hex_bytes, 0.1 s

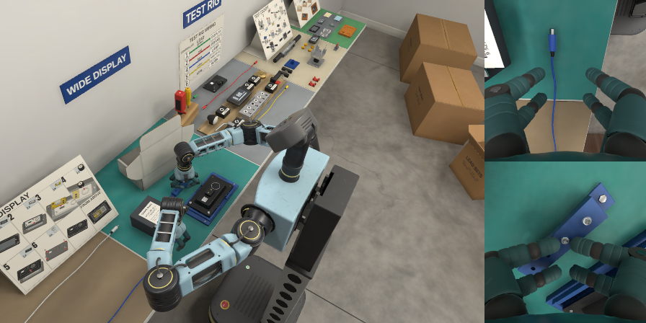R -118 1284 986, 0 100 0, 97 0 26, 9, tips 19 -12 109, 19 13 109, -19 12 109, -19 -12 109. L -124 1217 674, 0 100 0, 88 0 -48, 47, tips 19 32 131, 19 -32 131, -19 -32 131, -19 32 131. Base. Camera 1299, 8 74 67, 99 -11 0

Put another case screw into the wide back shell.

800800800800800800EB780080080080080080080080080080080080080080080080080080093B800800800800800800800800800800800800800800800
